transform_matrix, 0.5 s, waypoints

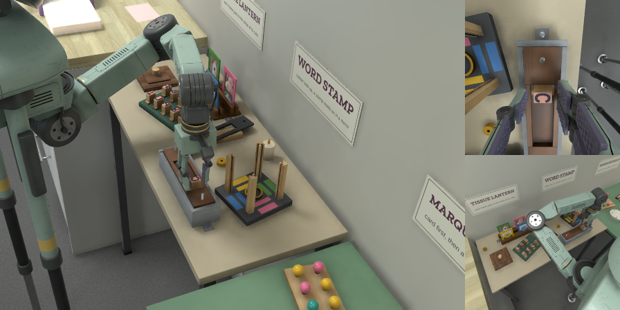R 412 -347 91, 0 0 -100, -96 28 0, 40. Base. Camera -216 -1160 990, 53 57 -63, 76 -64 5
matrix: -0.283 -0.959 0.004 0.412 -0.959 0.283 -0.002 -0.347 0.000 -0.005 -1.000 0.091; gripper: 0.040
base: 0.000 0.000 0.000

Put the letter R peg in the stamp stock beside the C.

matrix: -0.041 -0.999 0.005 0.434 -0.999 0.041 -0.001 -0.307 0.001 -0.005 -1.000 0.125
